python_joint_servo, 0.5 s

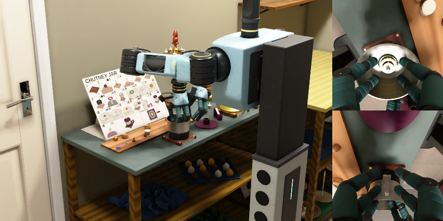R joints 44 50 -66 116 -105 69 52, 382 -82 80, -4 44 -90, -100 -8 0, 24, tips 18 -20 131, 19 20 131, -19 20 131, -19 -20 131. L joints 89 17 -110 104 -97 71 64, 381 4 84, 1 0 -100, 91 -41 1, 36, tips 19 28 131, 19 -25 131, -19 -23 130, -19 26 130. Torso joints 736. Base. Camera -919 1446 887, 64 -67 -36, -73 -69 -1
right.servo_j([0.773, 0.876, -1.158, 2.030, -1.834, 1.200, 0.912])
right.gripper.move(0.024)
right.move_thumb(0.018, -0.020, 0.131)
right.move_index(0.019, 0.020, 0.131)
right.move_middle(-0.019, 0.020, 0.131)
right.move_ring(-0.019, -0.020, 0.131)
left.servo_j([1.547, 0.290, -1.915, 1.807, -1.690, 1.238, 1.120])
left.gripper.move(0.036)
left.move_thumb(0.019, 0.028, 0.131)
left.move_index(0.019, -0.025, 0.131)
left.move_middle(-0.019, -0.023, 0.130)
left.move_ring(-0.019, 0.026, 0.130)
torso.move(0.736)
base.move(0.000, 0.000, 0.000)

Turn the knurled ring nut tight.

right.servo_j([0.779, 0.869, -1.160, 2.026, -1.837, 1.208, 0.907])
right.move_middle(-0.019, 0.021, 0.131)
right.move_ring(-0.019, -0.020, 0.132)
left.servo_j([1.541, 0.289, -1.919, 1.802, -1.693, 1.233, 1.119])
left.gripper.move(0.072)
left.move_thumb(0.019, 0.043, 0.131)
left.move_index(0.019, -0.046, 0.131)
left.move_middle(-0.019, -0.048, 0.131)
left.move_ring(-0.019, 0.040, 0.132)
